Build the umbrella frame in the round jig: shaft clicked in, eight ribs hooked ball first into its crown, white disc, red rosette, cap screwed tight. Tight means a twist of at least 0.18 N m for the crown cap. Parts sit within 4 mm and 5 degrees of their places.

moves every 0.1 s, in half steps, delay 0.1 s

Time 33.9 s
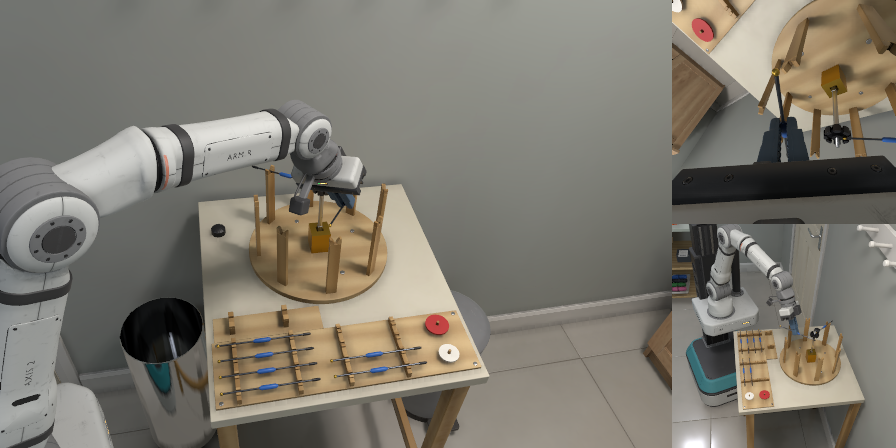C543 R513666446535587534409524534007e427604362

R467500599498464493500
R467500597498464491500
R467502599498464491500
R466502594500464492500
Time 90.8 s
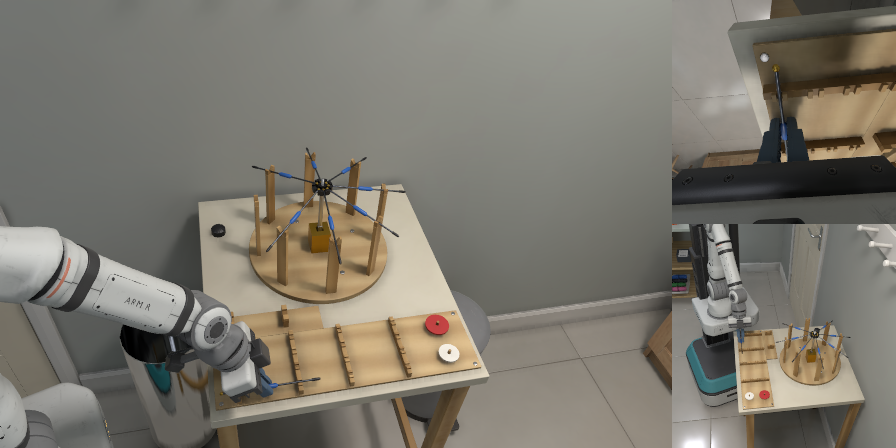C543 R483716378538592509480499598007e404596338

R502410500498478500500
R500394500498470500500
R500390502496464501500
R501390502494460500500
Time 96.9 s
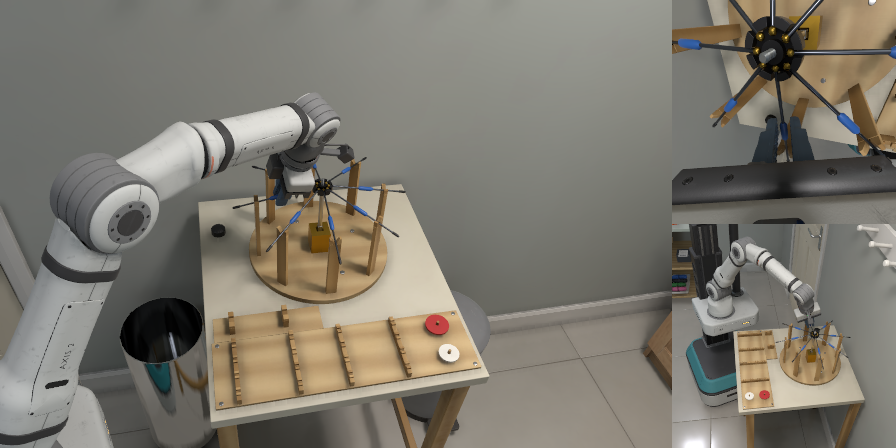C543 R482680461474594524526530408018e437614378

hold
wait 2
R503484497
R508470494
R510464492499500496500
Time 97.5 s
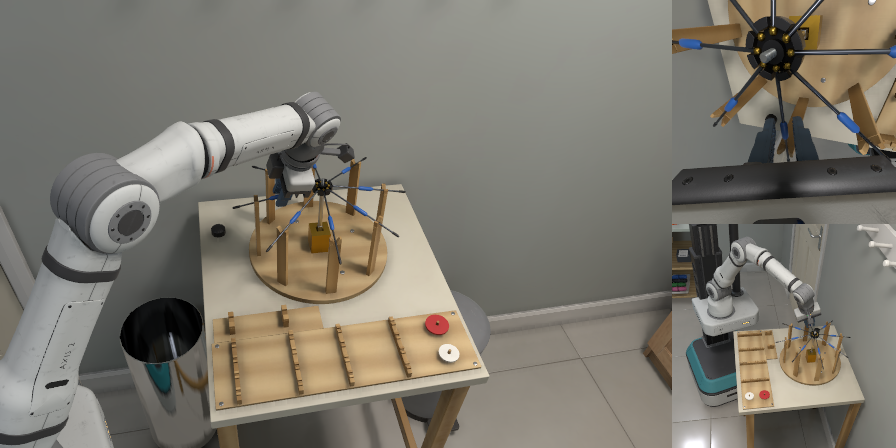C543 R482679461474594524526530408020e437614378

R513468491498502493530
R523478481498502493500
R541488467498502491500
R564494450497504489500
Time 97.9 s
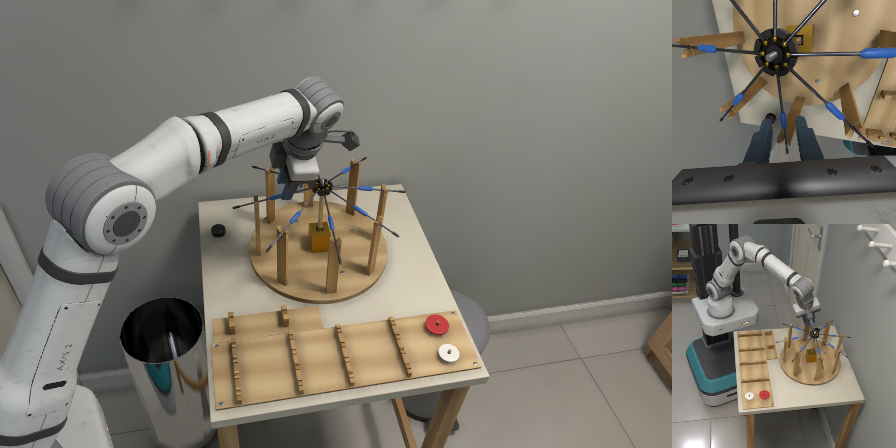C543 R485673459477595523526529408027e437613376

R578496437496504484500
R588498430496504484500
R591498428496504484500
R591498428496504484500
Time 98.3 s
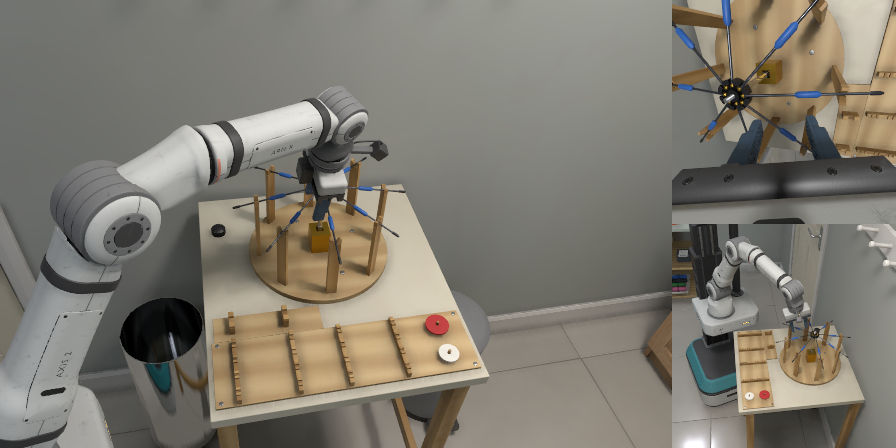C543 R502672446488597521526523406050e440612372

R591500428498504485500
R591500428498506485500
R591502428496506483500
R588506430496504483500
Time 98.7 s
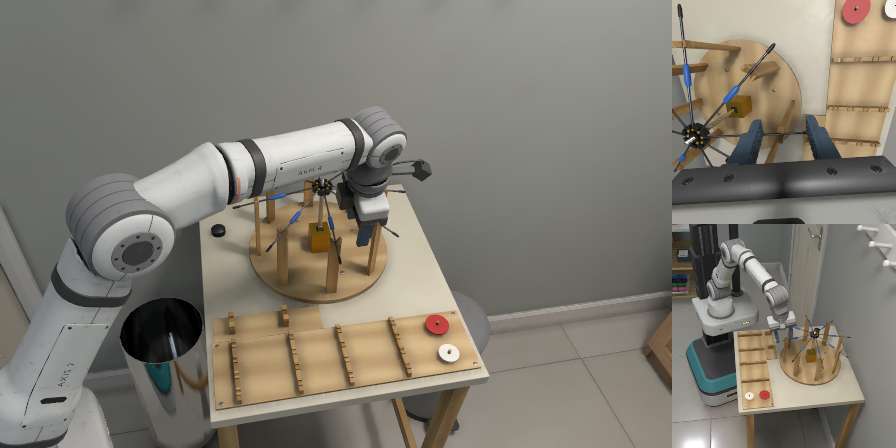C543 R519672432498598519525519405050e445613367

R590512430496504483500
R590522430496506483500
R585530433497506481500
R580544436495506478500
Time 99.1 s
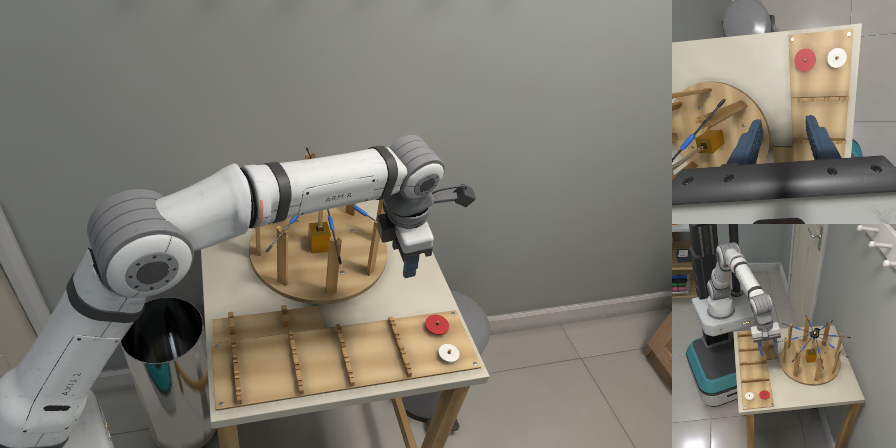C543 R539674416511598516524513404050e451615362

R575558441496506476500
R564574450496506476500
R551588461496506476500
R533594477497506479500
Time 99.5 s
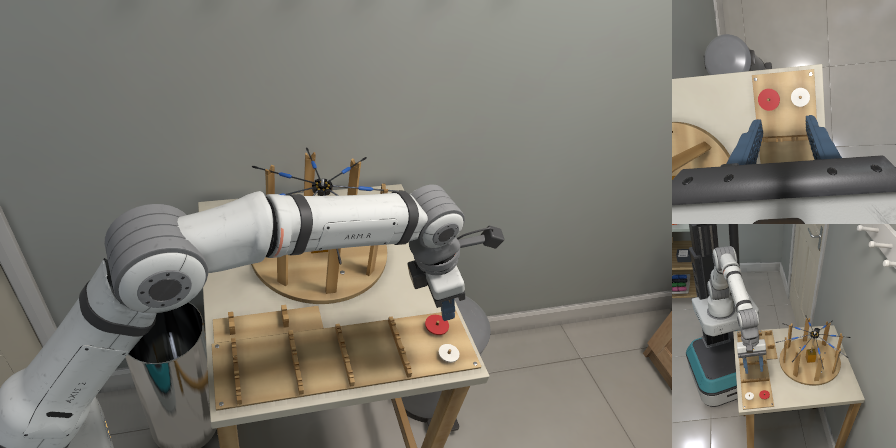C543 R557687402529595512521506402050e456617359

R518588488499504481500
R505566495500504485500
R500544500500502492500
R500522502499500496500
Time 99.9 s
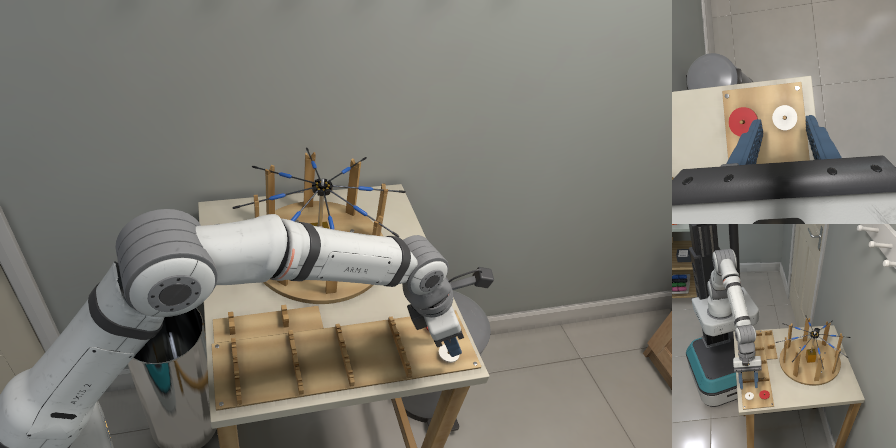C543 R563705398542590510518502402050e458618360

hold
hold
hold
hold
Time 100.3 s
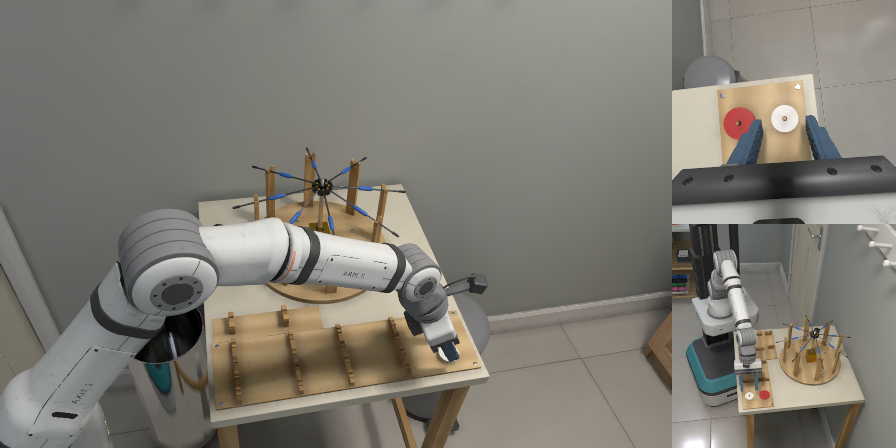C543 R562708398544589509518501402050e458619360

R504508499
R508518500
R512528503
R514528503
R512526501
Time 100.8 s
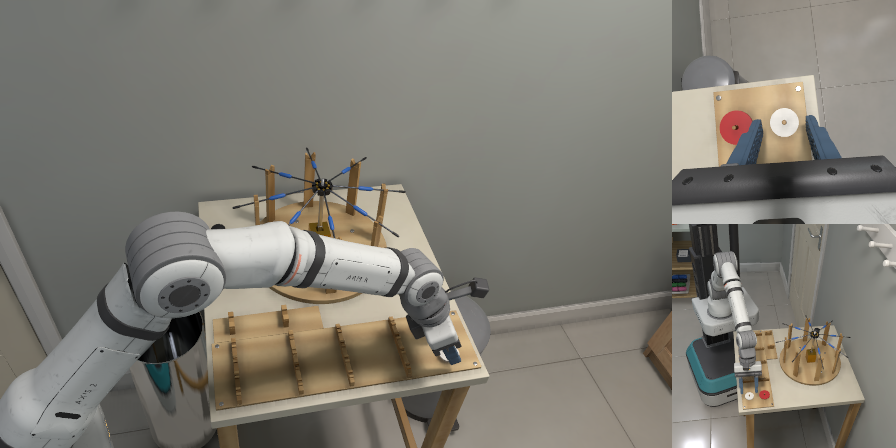C543 R564711399544589509518501402050e460621361

R508520500
R504510501
hold
hold
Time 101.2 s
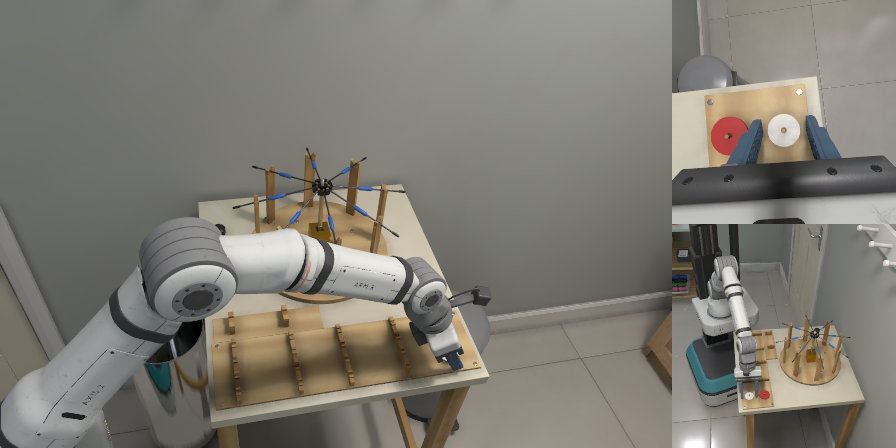C543 R566716399544590509518501402050e463623362

R500498500500500500482
hold
hold
hold
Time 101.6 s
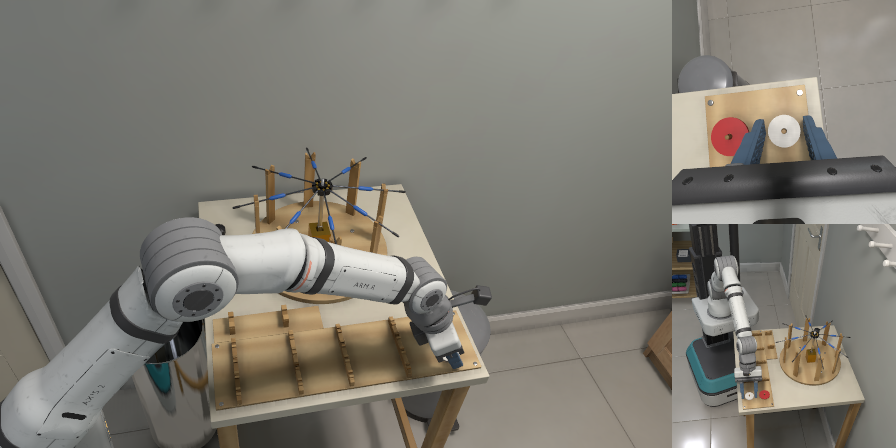C543 R566715399544590509518501402039e463623362

hold
hold
R500500500500500500494
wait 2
R500482500
R500462500
R500434500
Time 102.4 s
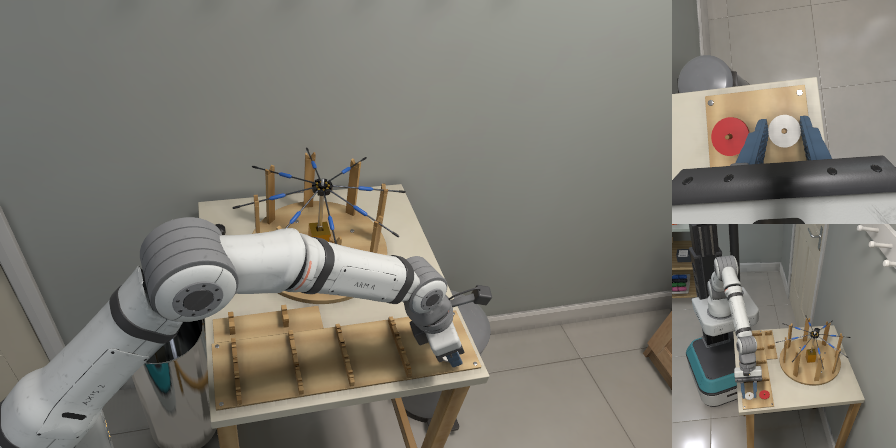C543 R566714399544590509518501402037e463623362

R498414501
R494398507
R486394513500498500500
R475400527500494500500
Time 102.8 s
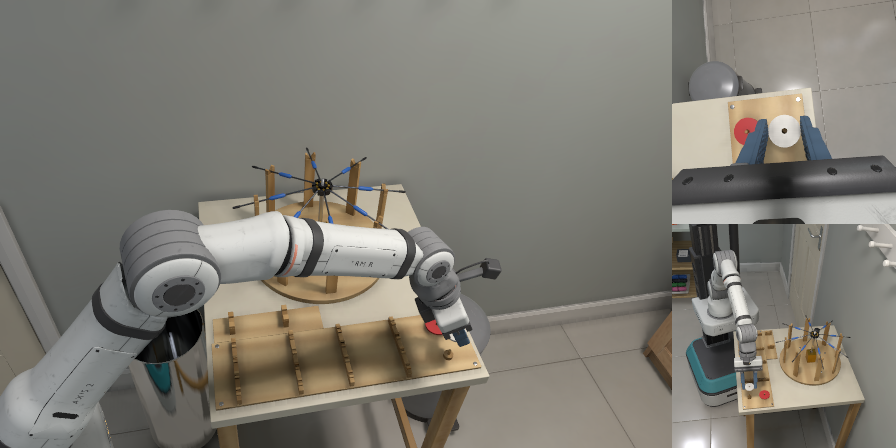C543 R566697399544589509518501402037e458618360

R462408542500490500500
R451422556500488502500
R440436565500486502500
R434450572500484502500
